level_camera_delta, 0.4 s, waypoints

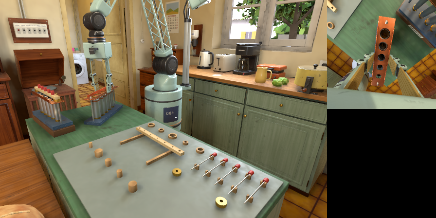R -339 260 1061, 1 100 2, -98 1 21, 57. Base. Camera 426, 0 34 94, 100 0 0

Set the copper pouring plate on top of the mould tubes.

R501515500500500500491 B500500500
